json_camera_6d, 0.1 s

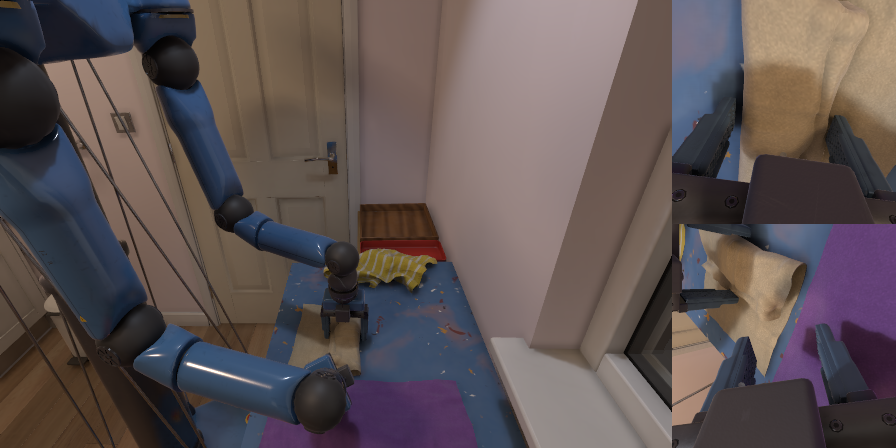R -8 312 720, 6 25 97, 43 87 -25, 55. L 24 270 876, 5 87 48, -99 -2 12, 82. Base. Camera 1504, -5 -87 -48
{"right": {"position": [-0.008, 0.312, 0.720], "rotation": [0.902, -0.428, 0.052, 0.426, 0.868, -0.255], "gripper": 0.055}, "left": {"position": [0.024, 0.270, 0.876], "rotation": [-0.115, 0.486, -0.866, -0.992, -0.016, 0.123], "gripper": 0.082}, "base": [0.000, 0.000, 0.000]}

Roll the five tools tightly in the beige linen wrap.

{"right": {"position": [-0.005, 0.310, 0.714], "rotation": [0.856, -0.505, 0.113, 0.510, 0.788, -0.343], "gripper": 0.060}, "left": {"position": [0.024, 0.270, 0.879], "rotation": [-0.115, 0.487, -0.866, -0.992, -0.016, 0.123], "gripper": 0.082}, "base": [0.000, 0.000, 0.000]}
